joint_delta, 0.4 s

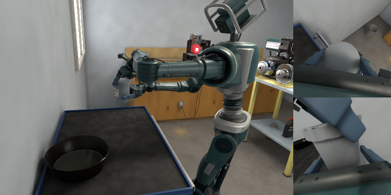R joints 43 -11 -49 58 -98 21 -57, 566 246 75, 43 90 -12, 90 -43 1, 110. L joints 90 55 -88 108 -119 68 53, 568 236 151, 61 -5 -79, -9 -100 0, 99. Torso joints 489. Camera -179 1167 483, 49 -80 -34, -85 -53 3

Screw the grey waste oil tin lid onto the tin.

R492517493529478500532500 L502501501502500501501485
